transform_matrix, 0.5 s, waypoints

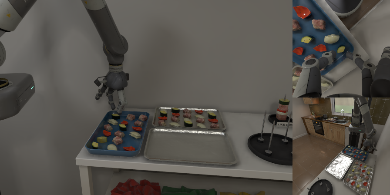R 474 213 61, -4 6 -100, -48 87 8, 29, tips 0 -27 176, 30 123 159, 0 25 178, -30 123 159. Base. Camera 455 -827 491, 14 93 -35, 99 -15 -1
matrix: -0.877 -0.479 -0.038 0.474 -0.481 0.874 0.065 0.213 0.002 0.075 -0.997 0.061; gripper: 0.029; thumb: 0.000 -0.027 0.176; index: 0.030 0.123 0.159; middle: 0.000 0.025 0.178; ring: -0.030 0.123 0.159
base: 0.000 0.000 0.000

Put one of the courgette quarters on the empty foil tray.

matrix: -0.878 -0.478 -0.038 0.473 -0.479 0.875 0.065 0.212 0.002 0.075 -0.997 0.043; index: 0.030 0.125 0.157; ring: -0.030 0.125 0.157
